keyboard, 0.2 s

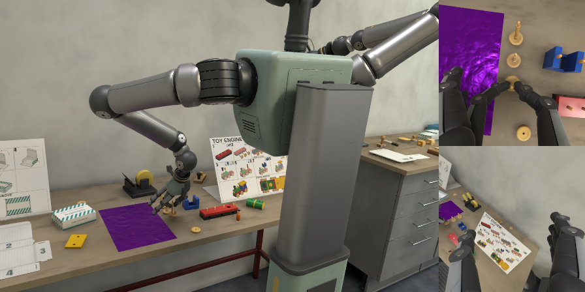R 304 73 1483, -73 48 49, 35 -36 87, 126, tips 0 -75 145, 23 74 147, 0 74 147, -23 74 147. L -140 601 1220, -22 91 36, 84 -1 53, 3, tips 0 12 145, 23 -87 140, 0 -10 147, -23 -86 141. Base. Camera 669, 2 28 96, 100 -7 0

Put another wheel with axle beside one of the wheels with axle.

L> d1 f3 x3
